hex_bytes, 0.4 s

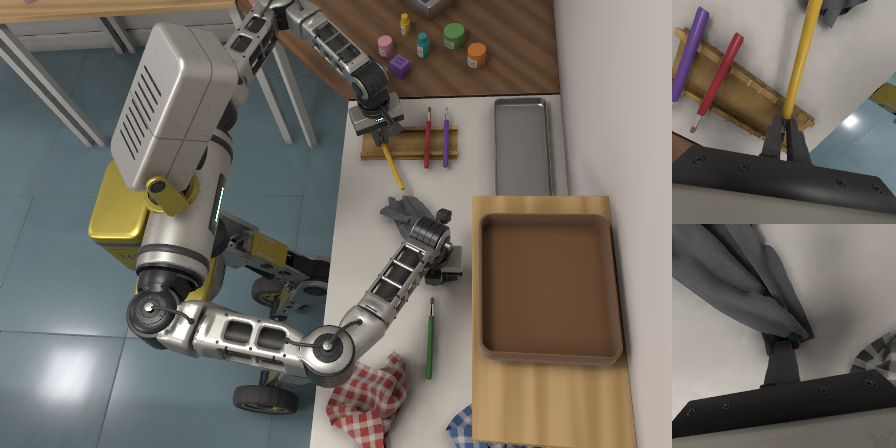R 4 1208 484, 4 100 1, 99 -3 -11, 0. L -98 1162 822, 0 100 0, -96 0 -30, 9. Base. Camera 1222, -15 88 46, 98 17 0

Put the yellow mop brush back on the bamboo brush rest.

800800800800800800FA46256DB7F17FC7FAA5DEFC800800800
